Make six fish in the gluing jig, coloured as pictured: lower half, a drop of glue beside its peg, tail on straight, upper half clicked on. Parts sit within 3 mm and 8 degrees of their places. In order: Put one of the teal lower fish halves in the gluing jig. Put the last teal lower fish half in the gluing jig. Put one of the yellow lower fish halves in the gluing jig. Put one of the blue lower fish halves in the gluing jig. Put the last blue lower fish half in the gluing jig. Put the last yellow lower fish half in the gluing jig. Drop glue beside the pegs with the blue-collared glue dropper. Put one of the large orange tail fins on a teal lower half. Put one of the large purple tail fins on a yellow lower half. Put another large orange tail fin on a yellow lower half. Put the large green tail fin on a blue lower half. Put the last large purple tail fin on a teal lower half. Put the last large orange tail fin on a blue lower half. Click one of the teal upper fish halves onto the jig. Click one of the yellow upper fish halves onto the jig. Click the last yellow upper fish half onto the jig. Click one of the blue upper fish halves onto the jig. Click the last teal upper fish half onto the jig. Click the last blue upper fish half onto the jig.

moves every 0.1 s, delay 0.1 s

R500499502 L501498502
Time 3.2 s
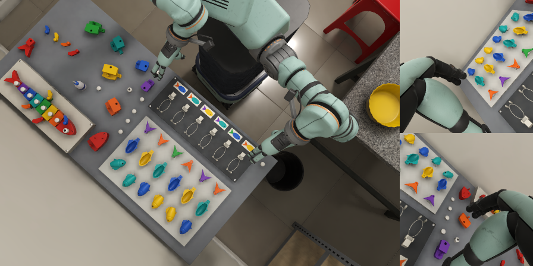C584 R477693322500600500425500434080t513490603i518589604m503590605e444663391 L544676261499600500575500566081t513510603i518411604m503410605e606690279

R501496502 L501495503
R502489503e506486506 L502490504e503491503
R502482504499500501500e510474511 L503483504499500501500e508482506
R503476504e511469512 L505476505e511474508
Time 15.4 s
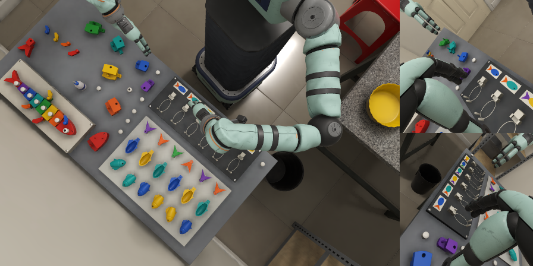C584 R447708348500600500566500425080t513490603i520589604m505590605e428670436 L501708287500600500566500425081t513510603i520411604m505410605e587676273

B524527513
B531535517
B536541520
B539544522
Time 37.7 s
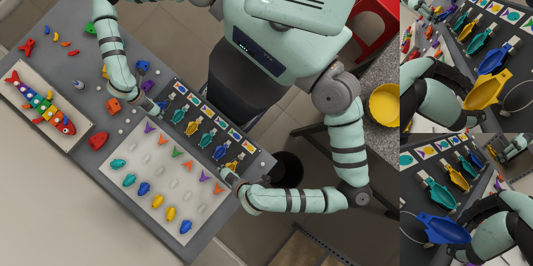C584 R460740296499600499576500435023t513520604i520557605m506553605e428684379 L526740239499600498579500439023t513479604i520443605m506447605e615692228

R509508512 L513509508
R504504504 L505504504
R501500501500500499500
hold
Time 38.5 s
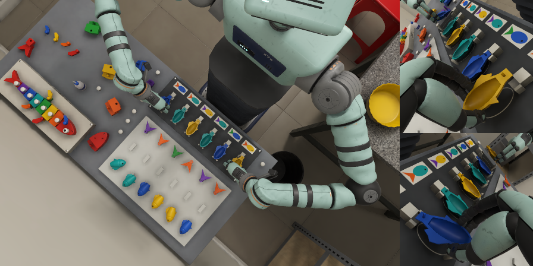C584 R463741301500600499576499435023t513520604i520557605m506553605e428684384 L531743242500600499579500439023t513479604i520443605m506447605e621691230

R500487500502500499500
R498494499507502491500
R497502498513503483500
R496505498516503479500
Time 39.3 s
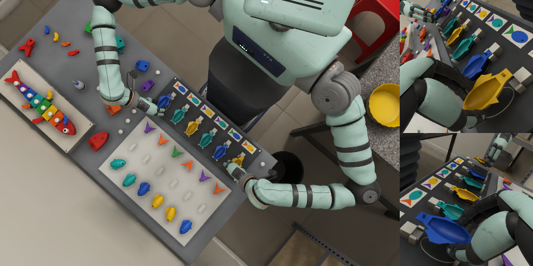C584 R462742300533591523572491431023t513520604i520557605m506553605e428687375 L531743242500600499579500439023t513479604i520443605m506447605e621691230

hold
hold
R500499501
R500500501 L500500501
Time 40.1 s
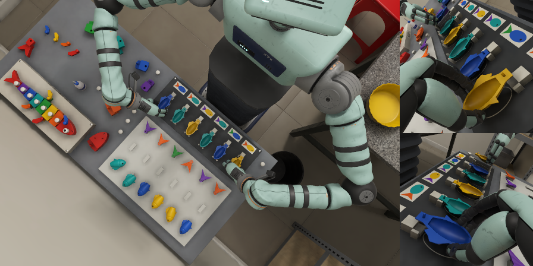C584 R463746300532592524572493430023t513520604i520557605m506553605e429689374 L531746242503600502579499439023t513479604i520443605m506447605e619693230

R501507501 L500507501
R501505501 L501505501
R500503501 L501504501
R500502500 L501502500
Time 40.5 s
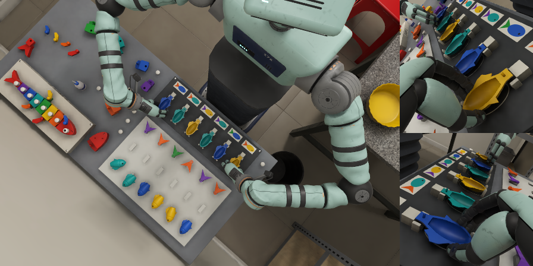C584 R463750300532592524572493430023t513520604i520557605m506553605e429691374 L530749242503600503579499438023t513479604i520443605m506447605e618695230

L500500500
L500499501
hold
Lt502486496m499506498
Rt501510498i500495499m499495498 Lt502489498i500506499m499505499
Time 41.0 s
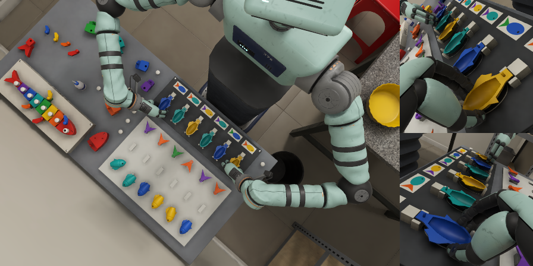C584 R462750300532592524572493430023t513519604i520557605m506553605e429692374 L530750242503600503579499438023t513479604i520443605m506447605e617696231

R501500501t500503500i500498500m500498500 L501500501t500496500i500502500m500502500
R501501501t500499500i500501500m500501500 Lt500501500i500499500m501500500
Rt500499500 Lt500501500m501499500
Rt500498500i500502500m500502500 L500499500t500502500i500498500m500498500
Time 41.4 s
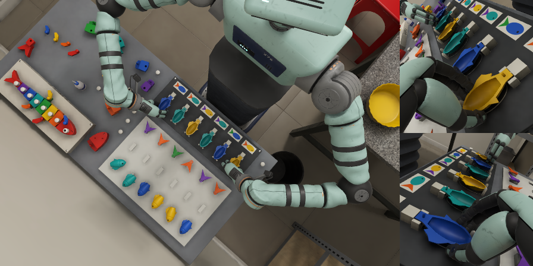C584 R462750300532592524572493430025t513518605i520558605m506553605e430692374 L530750242503600503579499438024t513481605i520442606m506446605e618696231

R501497501t500498500i500503500m500503500 Lt500502500i500497500m500497500
R500495501t500494500i500506500m500508500 L501497501t500505500i500494500m500493500
R500488501t500490500i500511500m500515500 L501493501t500510500i500490500m500486500
R500481500500501499500t500486500i500515500m500518500 L500490501t500508500i500492500
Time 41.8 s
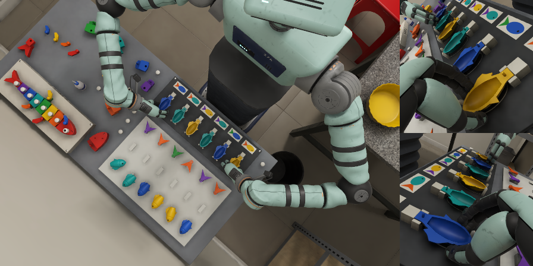C584 R462750300532592524572493430031t513516605i520562605m506557605e429692374 L530750242503600503579499438031t513483605i520438605m506442605e618696231

R497475496501508495500m500514500 L500487501
R494472490503516491500t500494500 L501483500
R488479480504523487500 L503479500
R482487471504528485500 L506477499500501500500
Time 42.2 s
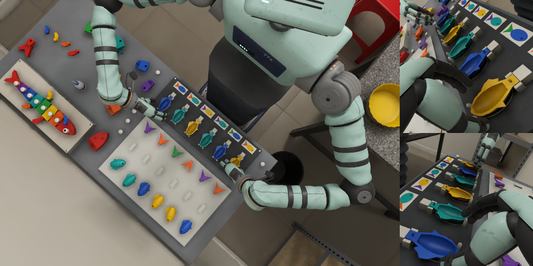C584 R461740298541588522562490422060t513503605i520576605m506575605e428688376 L530745242503600503579499438048t513491605i520430605m506430606e618693230

R480490468504529484500e505519496 L512477497499502501500
R481491467504529484500e508528496 L518479496499502501500
R482492468504530484500e507524496 L521480495499502501500
R482492468504530484500e506518495 L520481495
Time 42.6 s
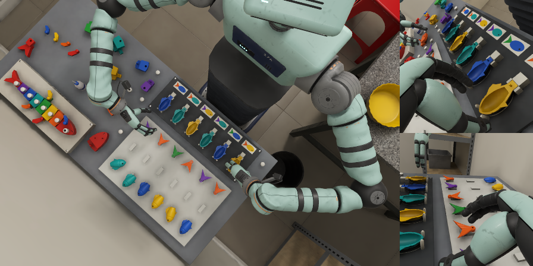C584 R454735283567574504521487403062t513502605i520576605m506576605e430694374 L535735241502600502578499437049t513491605i520430605m506430606e623685230

R482492468504530484500e505514493 L517484495500501501500
R482492469504529484500 L514487496500501501500
R485493473503525487500 L512490497
R489494479502520490500 L509492498500501500500
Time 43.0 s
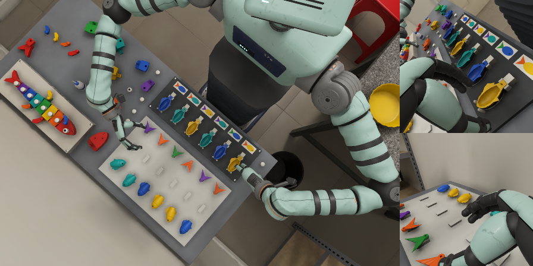C584 R446731268579557476475495403062t513502605i520576605m506576605e432699372 L542728238500600500576500435049t513491605i520430605m506430606e630678232

R495496489501511495500 L505494500
R499498498500504499500
R500499501
hold
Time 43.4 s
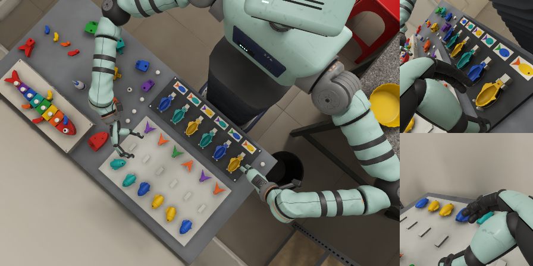C584 R443730262578550463457500410062t513502605i520576605m506576605e432698371 L545726238500600500576500435049t513491605i520430605m506430606e632675233

hold
B500495500
B500486500
B500476500
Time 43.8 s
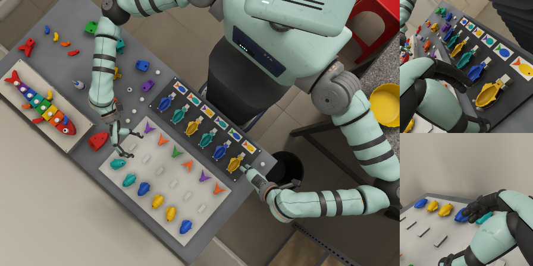C584 R443730262578551463457500410062t513502605i520576605m506576605e431698371 L544727238500600501576500435049t513491605i520430605m506430606e631676234

L496497504499500500500 B499466500
B499458500
B499451500
B499444500
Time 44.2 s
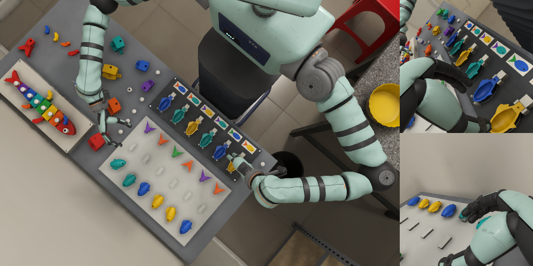C584 R430730273578550463457500410062t513502605i520576605m506576605e421699381 L532726249500600500576500435049t513491605i520430605m506430606e621676243

L501499501 B499439500
B499436500
B499434500
B499433500
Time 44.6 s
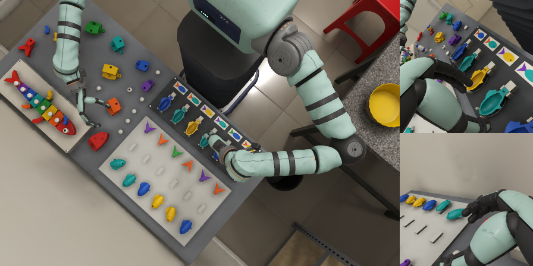C584 R409730291578550463457500410062t513502605i520576605m506576605e401699398 L511726267500600500576500435049t513491605i520430605m506430606e601676261

B499434499
B499437499
B499441500
B499446500
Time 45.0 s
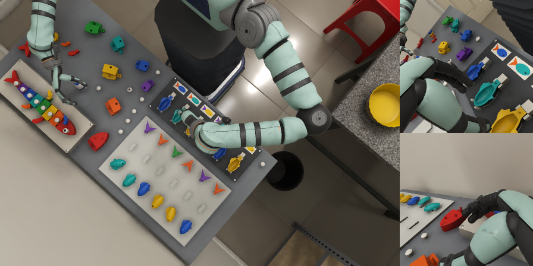C584 R387730311578550462457500410062t513502605i520576605m506576605e379698417 L489726287500600500576500435049t513491605i520430605m506430606e579676280

B499453500
B499461500
B500470500
B500480500
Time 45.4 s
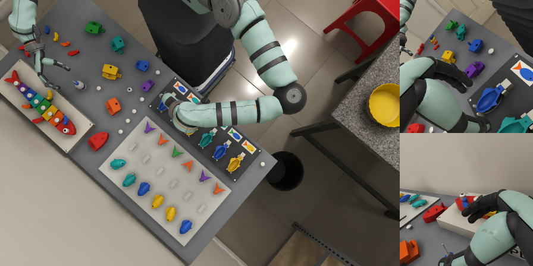C584 R372730324578550462457500410062t513502605i520576605m506576605e363698432 L474726300500600500576500435049t513491605i520430605m506430606e563676294

B500489500
hold
hold
hold
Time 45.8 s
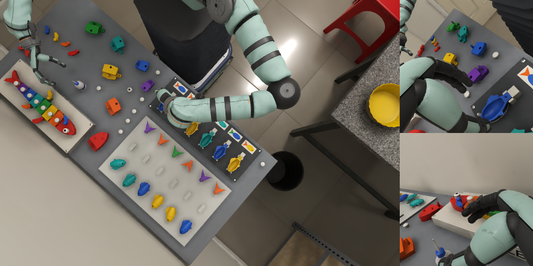C584 R370730326578550463457500410062t513502605i520576605m506576605e359698435 L471726302500600500576500435049t513491605i520430605m506430606e559675298

hold
hold
R500508502
R501518502
